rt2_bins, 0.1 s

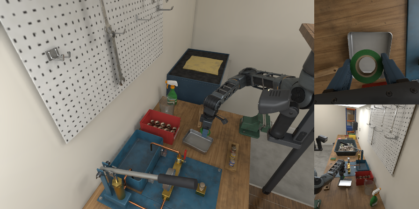R 677 4 125, 1 1 -100, 0 100 1, 61. Camera 640 779 917, 33 -71 -62, -91 -41 -2

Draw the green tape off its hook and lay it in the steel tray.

0 128 128 128 128 130 128 117
